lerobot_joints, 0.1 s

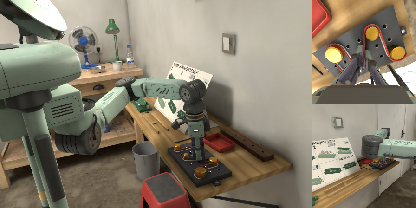R joints -38 97 76 125 80 94 137, 589 -175 45, 6 -5 -100, -70 -71 -1, 3. Torso joints 569. Base. Camera 32 -711 536, 54 76 -35, 80 -60 -6
{"j1.pos": -38.0, "j2.pos": 96.5, "j3.pos": 76.4, "j4.pos": 124.6, "j5.pos": 80.2, "j6.pos": 94.3, "j7.pos": 136.8, "grip.pos": 2, "t1.pos": 568.9, "forward.pos": 0.0, "left.pos": 0.0, "turn_left.pos": 0.0}

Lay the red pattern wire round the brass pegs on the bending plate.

{"j1.pos": -38.0, "j2.pos": 96.2, "j3.pos": 77.1, "j4.pos": 124.7, "j5.pos": 80.8, "j6.pos": 93.9, "j7.pos": 136.8, "grip.pos": 0, "t1.pos": 568.9, "forward.pos": 0.0, "left.pos": 0.2, "turn_left.pos": 0.0}
